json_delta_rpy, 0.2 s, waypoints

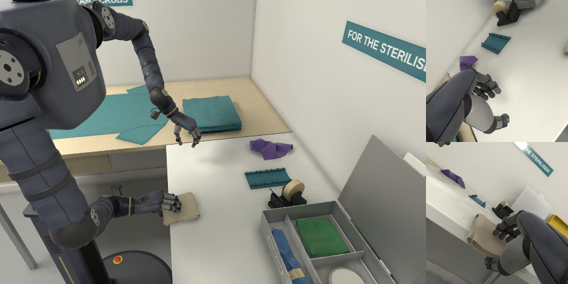R 294 27 851, 62 18 -77, 73 23 64, 42, tips 15 18 124, 21 75 126, 4 75 125, -13 76 122, -27 77 109. L 318 301 952, 1 0 -100, -99 15 -1, 41, tips 16 -19 124, 21 -75 125, 3 -75 125, -13 -76 121, -27 -78 109. Base. Camera 496 -663 1611, -6 83 -56, 100 6 -1

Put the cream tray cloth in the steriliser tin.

{"right": {"position": {"x": -3.0, "y": -0.7, "z": 5.9}, "rotation": {"roll": 0.1, "pitch": 0.0, "yaw": 0.0}, "grip": 0.24, "thumb": {"thumb_x": 0.0, "thumb_y": 11.0, "thumb_z": 0.0}, "index": {"index_x": 0.0, "index_y": -11.0, "index_z": 0.0}, "middle": {"middle_x": 0.0, "middle_y": -11.0, "middle_z": 0.0}, "ring": {"ring_x": 0.0, "ring_y": -11.0, "ring_z": 0.0}, "little": {"little_x": 0.0, "little_y": -10.0, "little_z": 0.0}}, "left": {"position": {"x": -0.2, "y": -0.2, "z": 0.1}, "thumb": {"thumb_x": 0.3, "thumb_y": 0.7, "thumb_z": 0.3}, "index": {"index_x": 0.0, "index_y": -0.2, "index_z": 0.4}, "middle": {"middle_x": 0.0, "middle_y": 0.1, "middle_z": 0.0}, "little": {"little_x": 0.0, "little_y": -0.2, "little_z": 0.0}}, "base": {"forward": 0.1, "left": 0.0, "turn_left": 0.0}}
